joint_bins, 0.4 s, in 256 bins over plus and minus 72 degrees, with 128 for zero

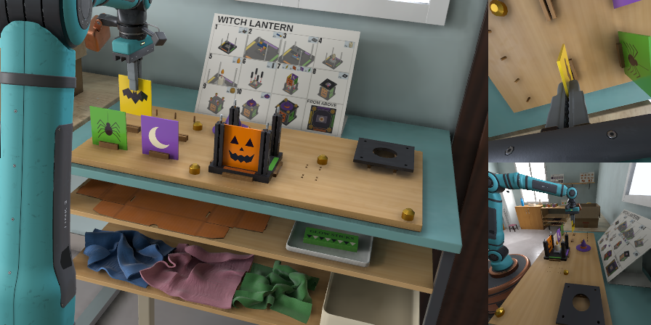R joints -17 12 91 -1 75 -70, 756 212 148, 4 0 -100, -100 5 -4, 2. Camera -422 -457 607, 86 27 -44, 33 -94 7

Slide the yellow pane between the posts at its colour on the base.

139 123 127 127 136 164 0
